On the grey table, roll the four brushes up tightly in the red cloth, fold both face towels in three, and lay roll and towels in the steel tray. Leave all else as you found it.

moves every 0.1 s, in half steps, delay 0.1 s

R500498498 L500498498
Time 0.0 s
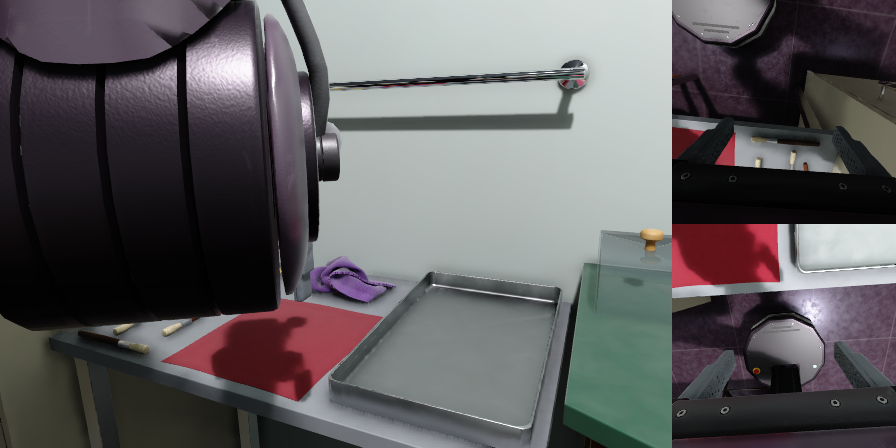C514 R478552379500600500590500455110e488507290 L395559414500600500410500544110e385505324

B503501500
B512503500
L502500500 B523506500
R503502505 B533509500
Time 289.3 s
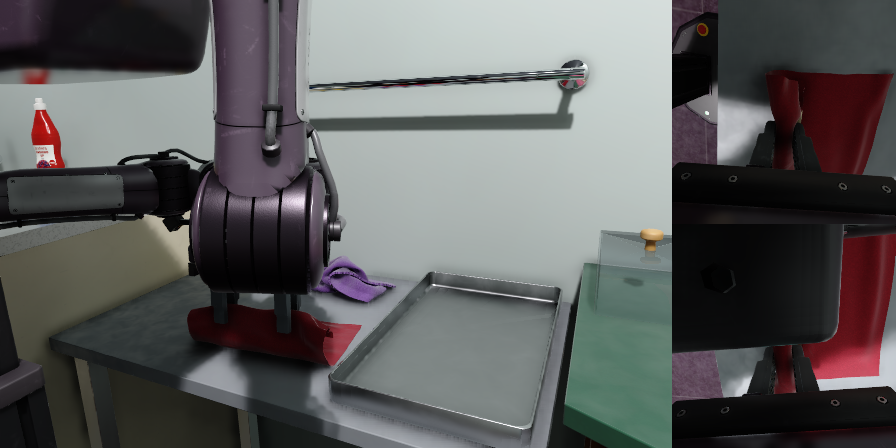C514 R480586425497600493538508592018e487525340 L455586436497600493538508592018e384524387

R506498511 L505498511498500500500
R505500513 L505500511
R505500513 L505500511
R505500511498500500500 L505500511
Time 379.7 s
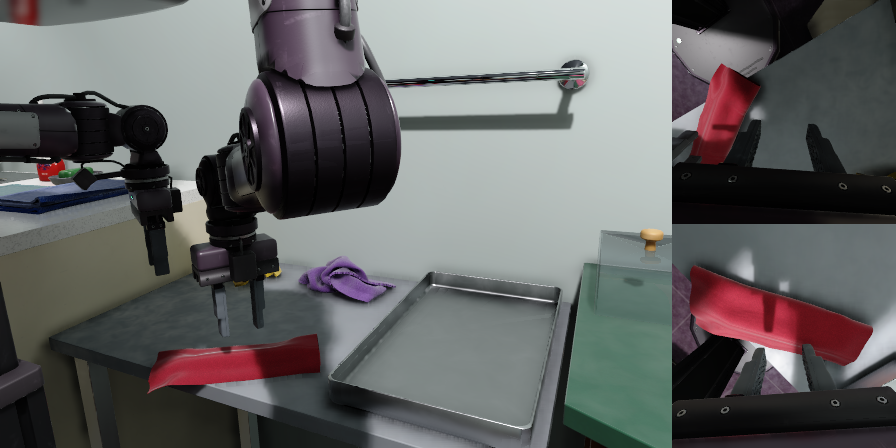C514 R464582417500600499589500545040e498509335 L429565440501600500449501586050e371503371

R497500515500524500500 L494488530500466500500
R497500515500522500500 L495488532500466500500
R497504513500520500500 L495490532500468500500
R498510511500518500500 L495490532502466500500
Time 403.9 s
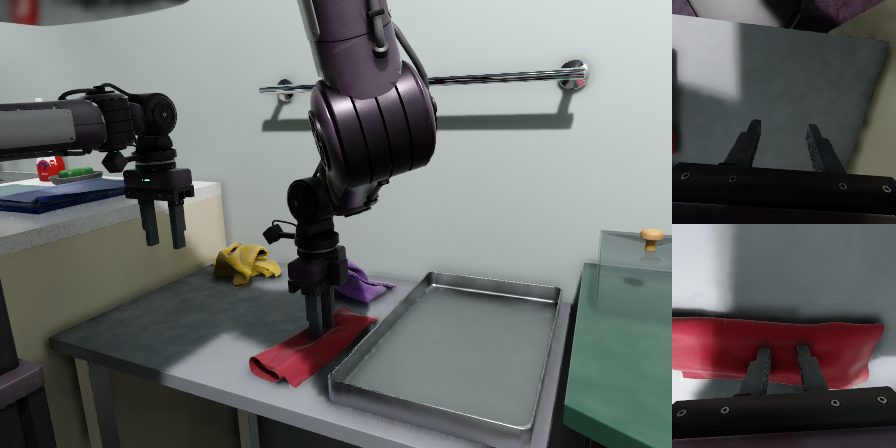C514 R492594438501600500545500589030e509508358 L427561456500600500410500544050e380507378

Re519492514
R502494498500500500518 L504496501500500500497
R502478498500502502500 L514492507502500500500
R498464498500504502500 L523490509
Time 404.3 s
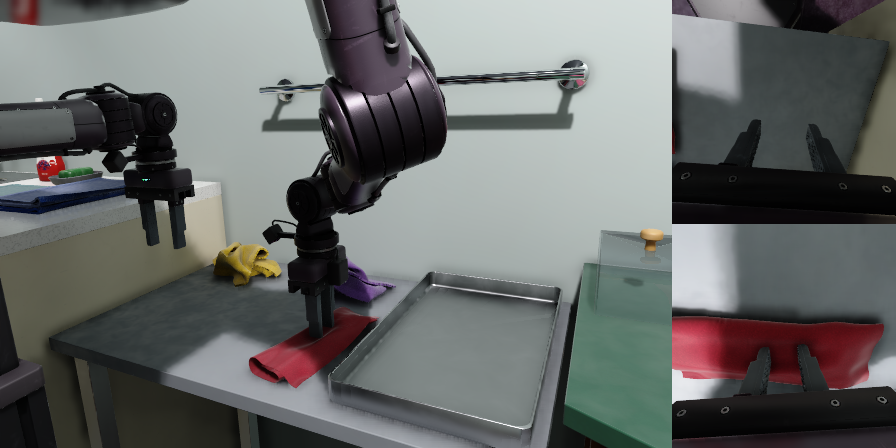C514 R492594438501600500545500589030e511507360 L427560456500600500410500544050e380507379

R498458498500506500500 L525488511502500500500
R500458498500512500500 L523488511503500497500
R500458502502522500500 L525488511
R503458503502532500500 L525488511e516506519
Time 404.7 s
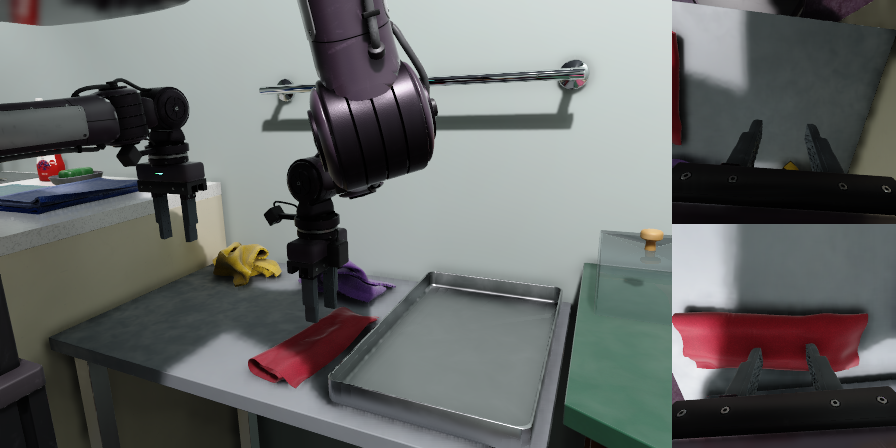C514 R492585438500600501550500587048e508508357 L432558459501600501410500544047e382508383

R506456509502536500500 L523488513504500499500e516506519
R507454513504538499500 L523490511e513504520
R508454517504536499500 L525488511
R510454518504536499500 L525488511502500498500
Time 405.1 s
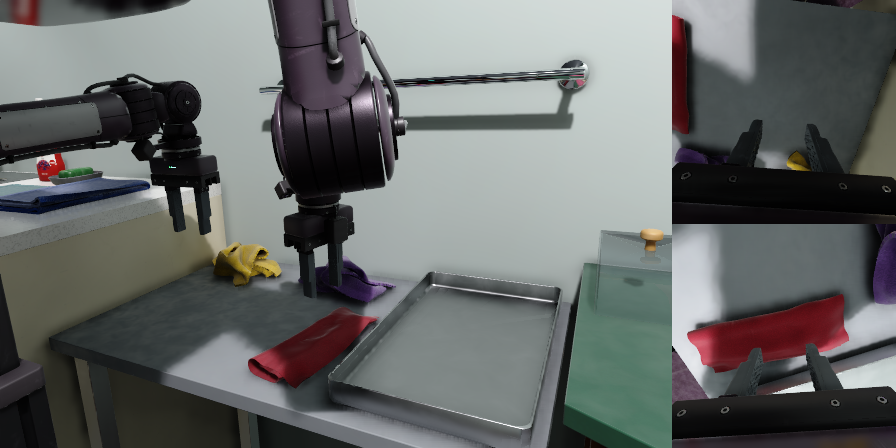C514 R494576440500600503571498571048e500510355 L438556462502600503410500544047e384510387

R512454518502536500500 L525488511503500497500
R513456520502536500500 L523488511504500499500
R511458520504536499500 L523488511504500499500
R511462520504536499500 L523488511
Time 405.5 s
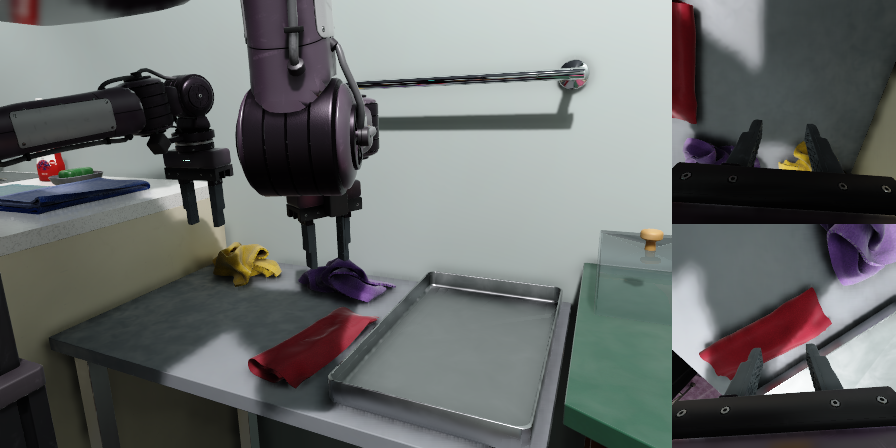C514 R496567444501600504585497552048e493510356 L442554465503600505410500544047e386510391

R510464518504536499500 L525488511502500498500
R508466517504536501500 L525488511503500497500
R507470513504532501500 L525488511
R507472513504530501500 L523488511502500500500
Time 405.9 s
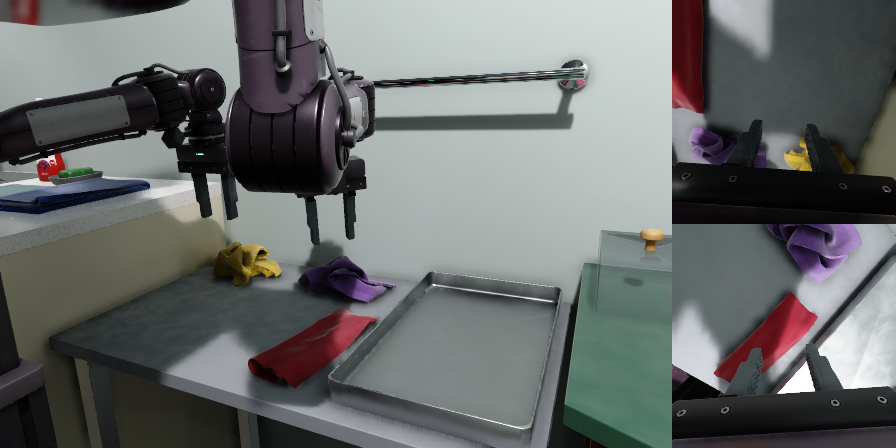C514 R498558449503600507597496523048e491510358 L448551468504600507410500544047e389510395

R507472513504530501500 L525488511502500500500
R507474513504530501500 L525488511504500499500
R506476511504530501500 L523488511
R506476511502530502500 L523488511502500498500
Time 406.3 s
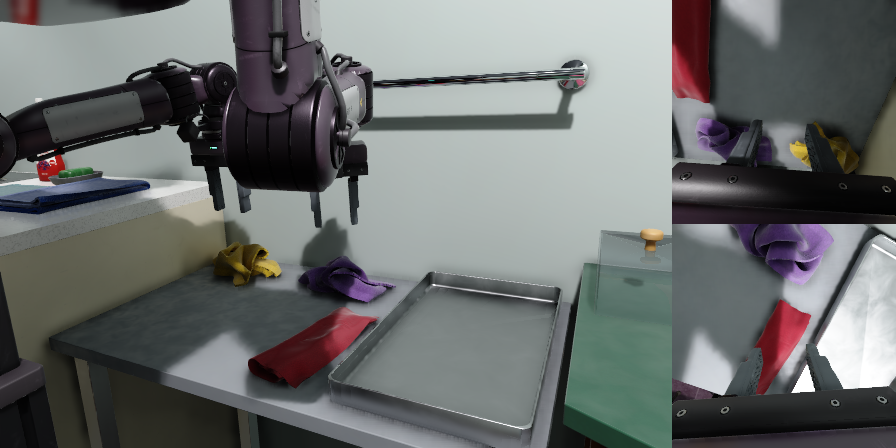C514 R500553451504600509600496503048e490510360 L453549470504600508410500544047e391510400

R506478511502530502500 L525488511502500498500
R507480513504530501500 L525488511504500499500
R506482511504530501500 L523488511504500499500
R506482509504530501500 L523488511
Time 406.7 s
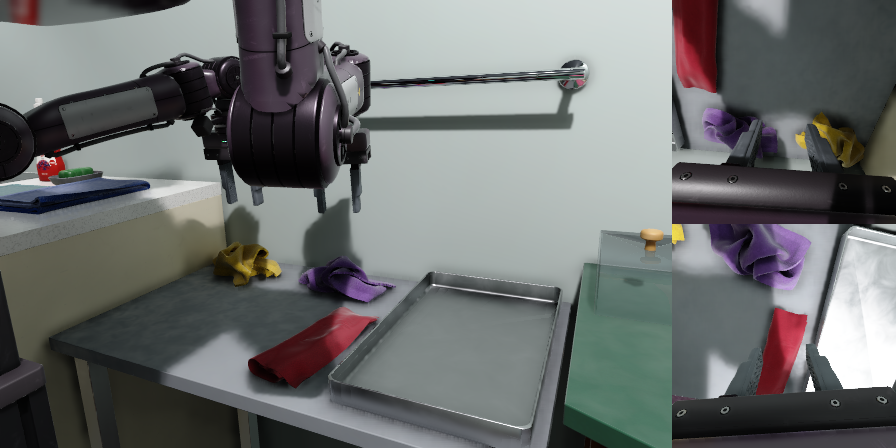C514 R502548455505599511597498476048e491509362 L459547474505599510410500544047e394510404

R506484509504530501500 L525488511502500498500
R504488509504524501500 L520490508
L509494504502500500500
hold
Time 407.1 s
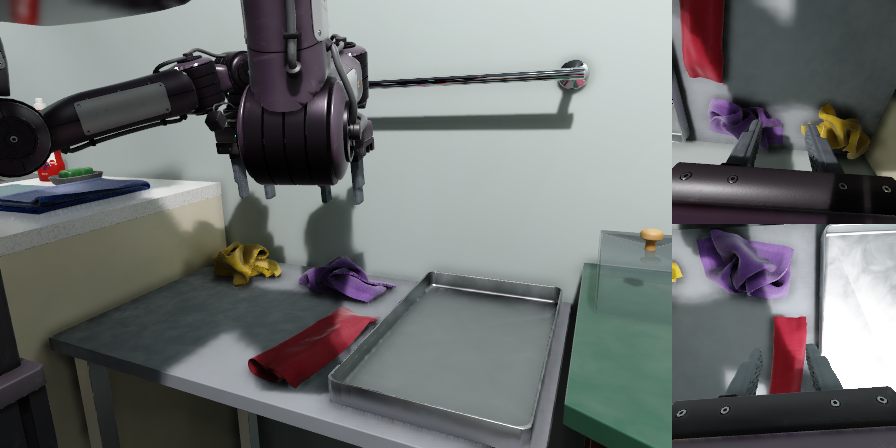C514 R503545457506599512590500456048e493509363 L464544476506599512410500544047e398510408

hold
L499498496
R500500498 L500502498
R500510498e497512505 L500512498e504512501
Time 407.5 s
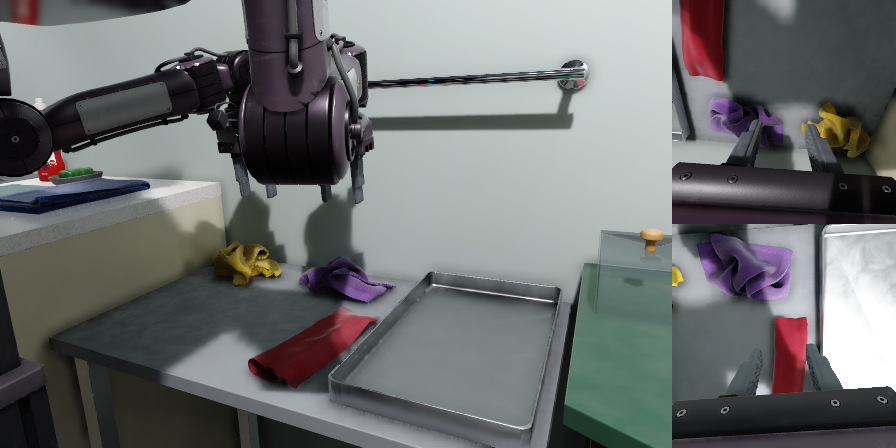C514 R503545458506599513590500456048e493509363 L465544477506599512410500544047e398509408

R500524498e497528505 L500524498e504528501
R500538498e498540502 L500536498e502540502
R500548498e502542502 L500546498e500542502
R500554498e504542499 L500554498e500542500
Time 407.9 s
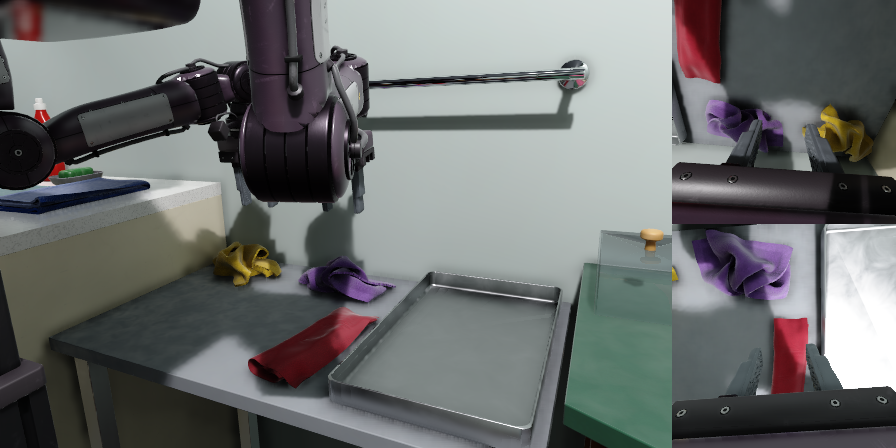C514 R503550458506599513590500456048e493514363 L465550477506599512410500544047e398515408

R500546498e502540502 L500548498e500540500
R500538498e500540502 L500538498e502540502
R500536498e498540502 L500536498e502540502
R500538498e498540502 L500536498e502540502
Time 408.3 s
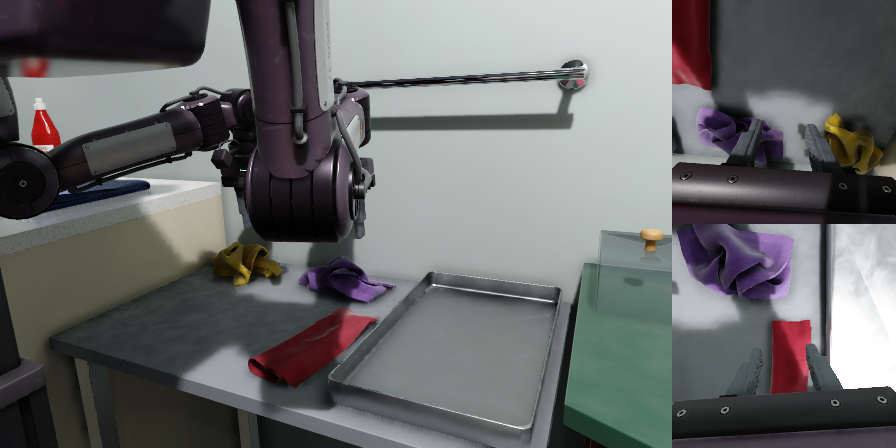C514 R503560457506599513590500456048e493523363 L465560477506599512410500544047e397524408

R500540498e500540502 L500538498e502540502
R498540498e500540502 L500540498e502540502
R500538498e499540504 L500538498e502540502
R500538498e499540504 L500538498e502540502
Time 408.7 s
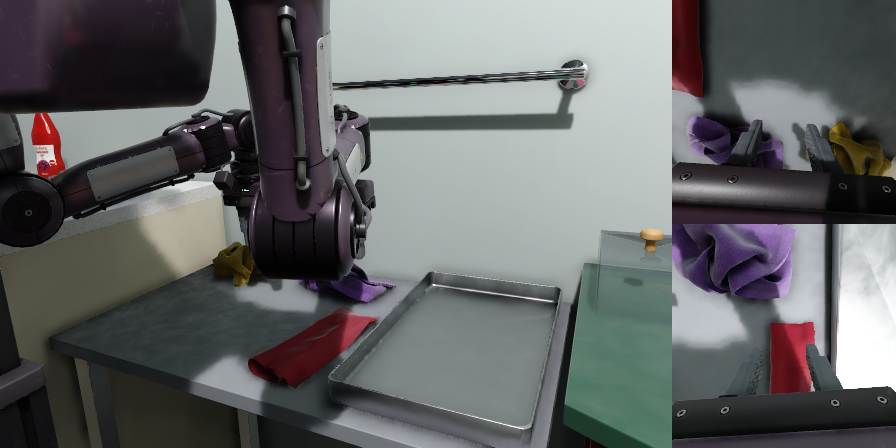C514 R503570457506599513590500456048e493532363 L465569477506599512410500544047e397533408

R500532498e499540504 L500532498e502540502
R500522498e497536505 L500522498e505536503
hold
hold
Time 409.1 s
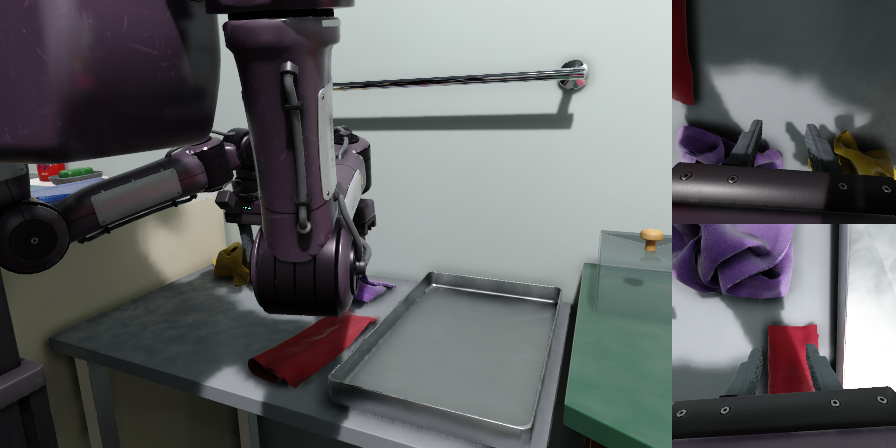C514 R503577457506599513590500456048e493541363 L465577476506599512410500544047e398542408

hold
R498502498 L498502498
hold
R503500503 L501500504
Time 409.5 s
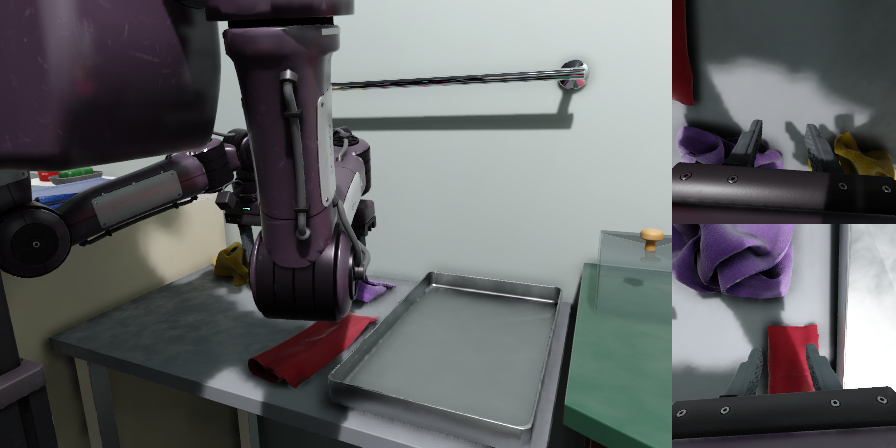C514 R503577457506599513590500456048e492541363 L465577476506599512410500544047e398542408

R513498524 L516500525
R524498546502500500500 L531500548502500498500
R531500557 L536500560
R530502555502502500500 L535500558502500500500
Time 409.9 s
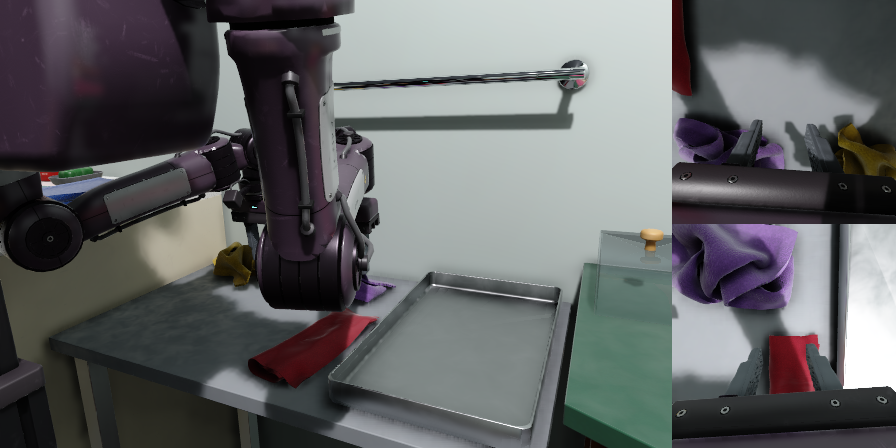C514 R506577463506599513590500456048e494540368 L468577482506599513410500544047e402541413

R527498549 L532498552504500499500
R524498546504500499500 L529498549
R524498544 L526498545
R524500542 L526500543503500497500
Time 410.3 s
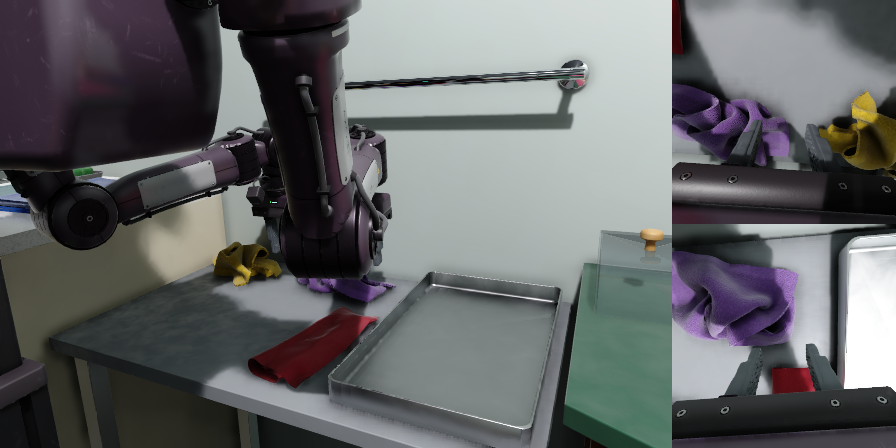C514 R512577475507599514589500455048e498536379 L475577495507599514410500544047e409536422

R521500538502500498500 L523502540
R518500535 L521502538
R515502532502500500500 L520502535
R514506528 L519504531
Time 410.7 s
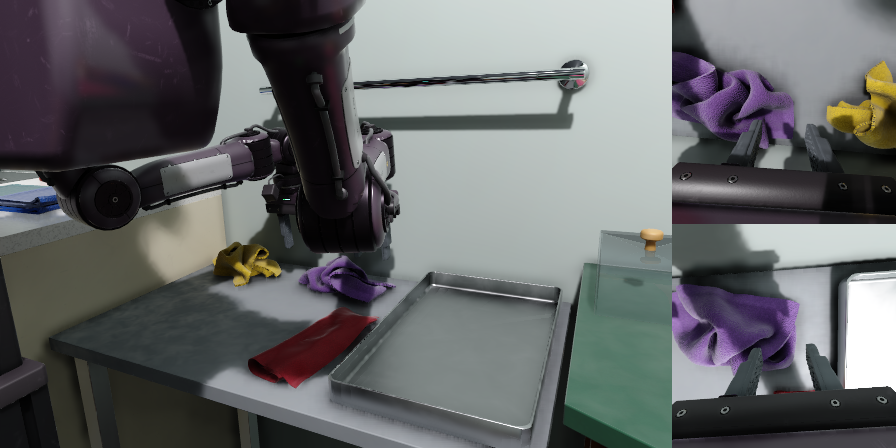C514 R517578484508599515589500455048e502531386 L481578504508599515410500544047e415532429

R514508526502500500500 L516508527
R513510524 L514510526
R511514522 L513512524
R508514517 L511512520
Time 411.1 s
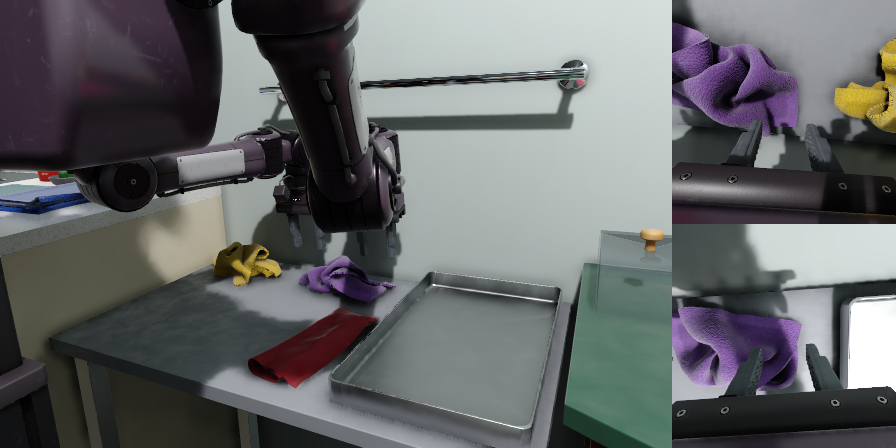C514 R520580490508599515589500455048e505527392 L485580511508599515410500544047e419527435

R504506509 L505508511
hold
hold
hold
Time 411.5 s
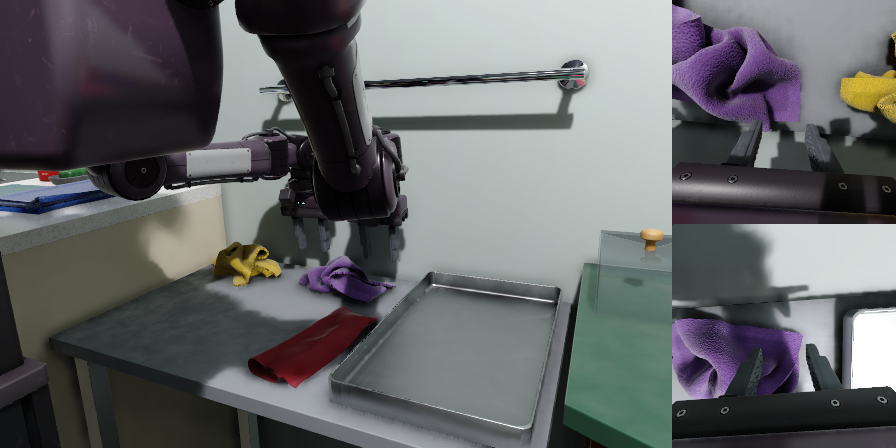C514 R521582493508598516589500455048e506525395 L487582514508599515410500544047e421524438

R499500496
hold
hold
hold
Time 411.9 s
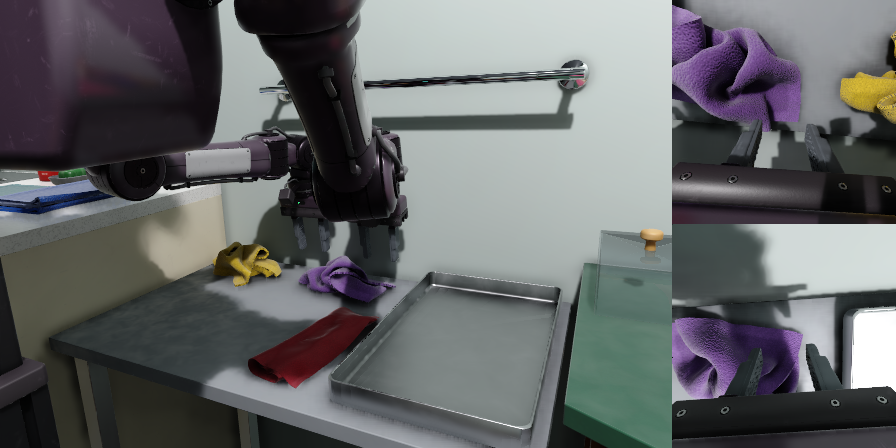C514 R521582493508598516589500455048e506525394 L486582514508599515410500544047e421524438

hold
R500506500498500500497 L497514503495502497473
R501514504497500503500 L494528510490502492500
R499516506495500503500 L496532509490500490500
R499516504495500503500 L497528505490500490500
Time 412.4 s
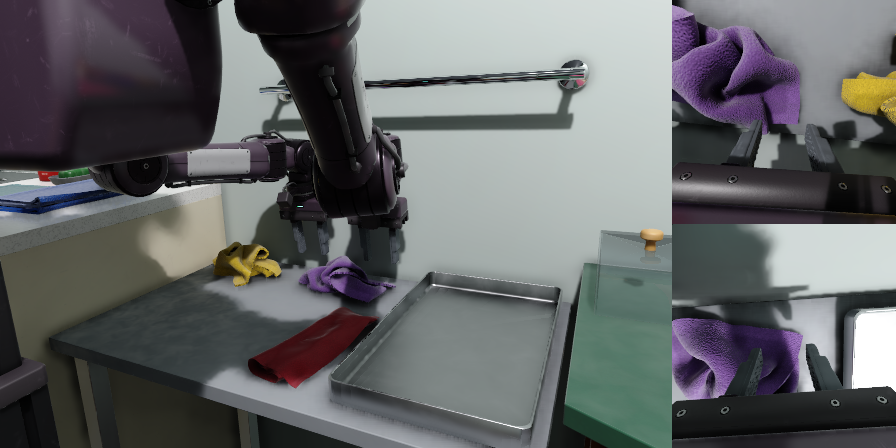C514 R522584493507599514589500455048e506524396 L486585515510599512411504545047e422522439

R498516500494500501500 L498526500
R500516498494500501500 L500524498
R500514498 L499522496
R499516496498500502500 L497520497
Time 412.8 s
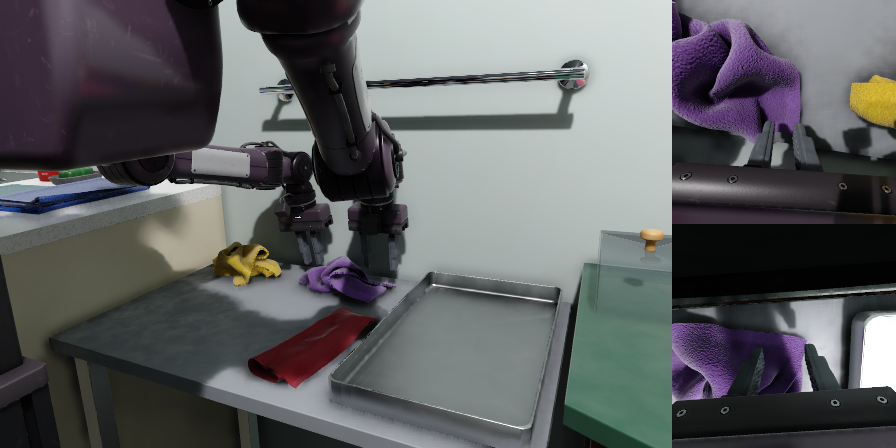C514 R521588494505599509589500455045e506520400 L486592516515599507411510545020e424519441

R499518496498500502500 L498516498
R499518496496500501500 L500510498500500500513
R497516497 L505502495
R497512497498498500500 L508498490500500500526
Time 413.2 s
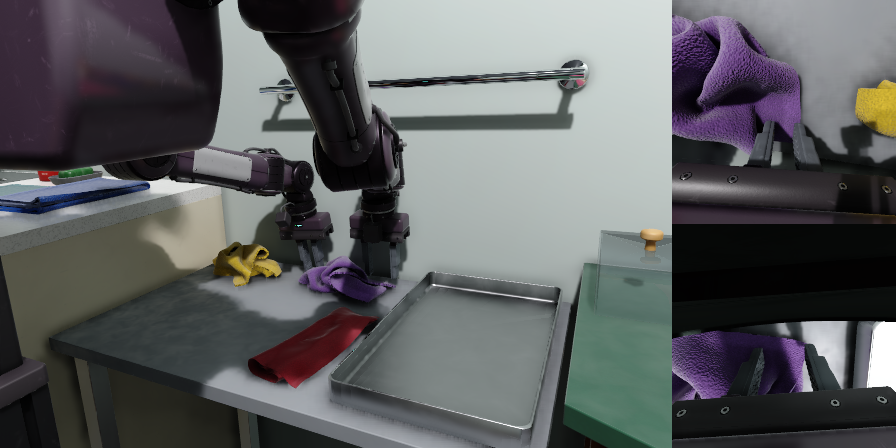C514 R522592494504600508589500455045e507517403 L486596517515599507411510545020e425518443

R499510494 L510496490
R499506496 L510496490
R499506496
R499506496 L501498494503500503500
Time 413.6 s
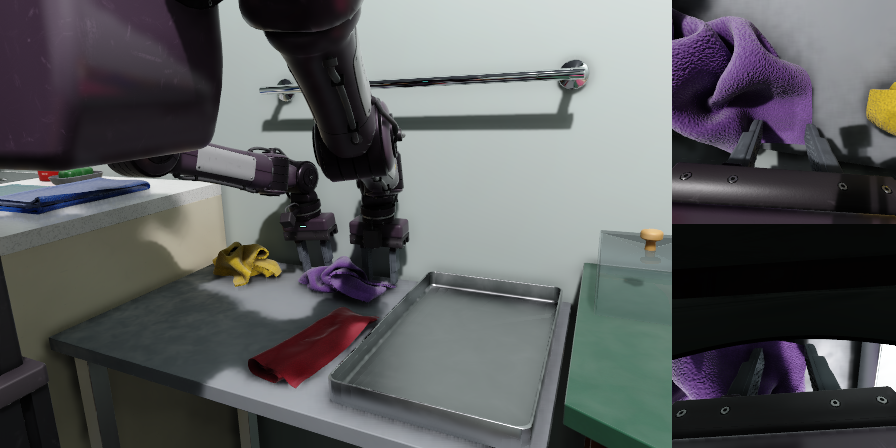C514 R521595494503600506590500456045e506515405 L489596515515599507411510545046e426517443

L499500494506500511500
R499500494 L499502496508500517500
hold
L495496497503500503500
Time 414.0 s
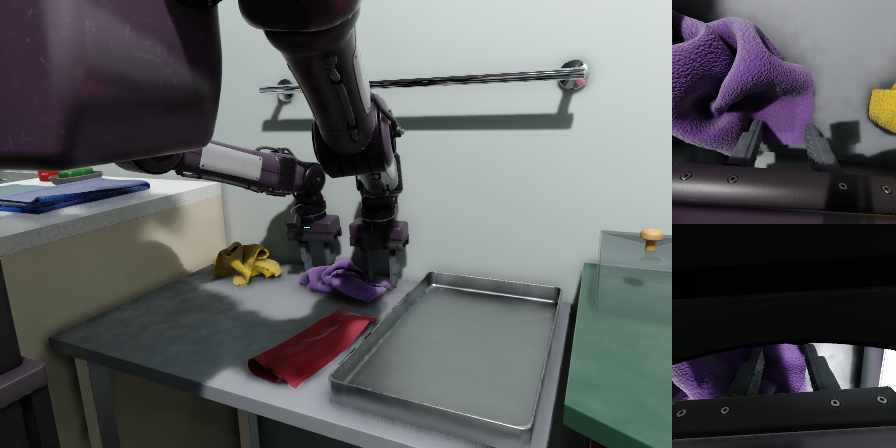C514 R521596495503600506590500456045e506514406 L489596515509599510411504545046e428514443

R499500494
hold
hold
hold
